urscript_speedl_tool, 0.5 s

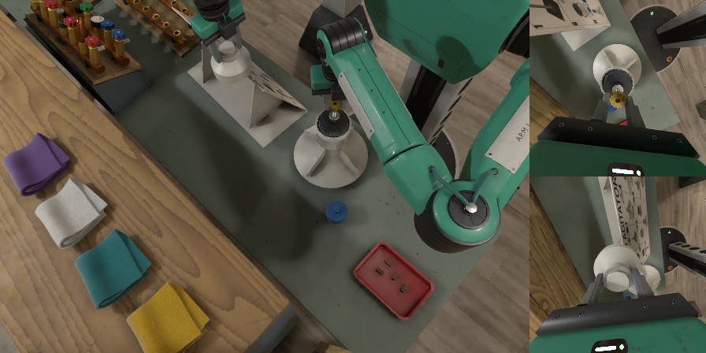R -169 713 634, 1 100 0, 78 -1 63, 51. L 81 781 510, 1 100 0, 100 -1 2, 28. Camera 1076, -10 92 39, 99 11 0

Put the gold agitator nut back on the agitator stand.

speedl(in_tool([0.000, 0.000, 0.000, 0.00, 0.00, 0.00]), a=5) # right
rq_move(159) # right
speedl(in_tool([-0.002, -0.001, 0.023, 0.00, 0.00, 0.00]), a=5) # left
rq_move(255) # left
